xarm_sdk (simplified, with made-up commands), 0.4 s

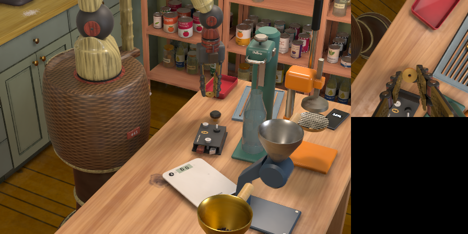R 330 260 109, 2 0 -100, 58 82 1, 32. Camera 1482 -1096 1116, -59 60 -53, 72 70 -1
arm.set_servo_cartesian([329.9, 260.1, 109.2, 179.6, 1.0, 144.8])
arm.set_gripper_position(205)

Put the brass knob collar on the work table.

arm.set_servo_cartesian([294.1, 289.9, 52.1, 179.6, -0.3, 117.9])
arm.set_gripper_position(185)
